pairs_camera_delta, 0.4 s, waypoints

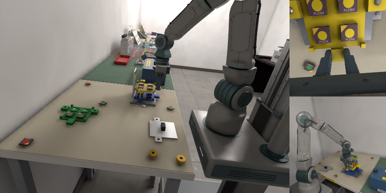R 69 -51 867, -10 90 43, 6 -43 90, 23. Camera 393, 10 -90 -43

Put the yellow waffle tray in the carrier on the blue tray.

position x=-2 y=+26 z=+13 rotation rx=+0.0 ry=-0.1 rz=+0.3 grip=-8
